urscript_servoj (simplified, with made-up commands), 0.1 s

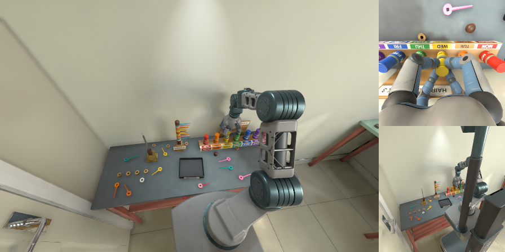R joints 76 -67 31 98 0 50 -49, 503 -231 116, 0 0 -100, 77 63 0, 20, tips 0 -19 156, 20 0 156, 0 20 156, -19 0 157. Torso joints 576. Base. Camera 17 145 788, 66 -16 -73, -23 -97 0
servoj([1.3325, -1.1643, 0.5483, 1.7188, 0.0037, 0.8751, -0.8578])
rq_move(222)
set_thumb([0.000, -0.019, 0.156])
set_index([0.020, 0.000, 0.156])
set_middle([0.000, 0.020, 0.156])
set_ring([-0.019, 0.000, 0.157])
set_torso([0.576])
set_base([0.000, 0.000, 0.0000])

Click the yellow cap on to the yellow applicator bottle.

servoj([1.3325, -1.1643, 0.5640, 1.7251, 0.0038, 0.8521, -0.8580])
rq_move(245)
set_thumb([0.000, 0.014, 0.131])
set_index([-0.029, 0.000, 0.110])
set_middle([0.000, -0.029, 0.110])
set_ring([0.031, 0.000, 0.110])
set_base([0.000, 0.000, 0.0001])
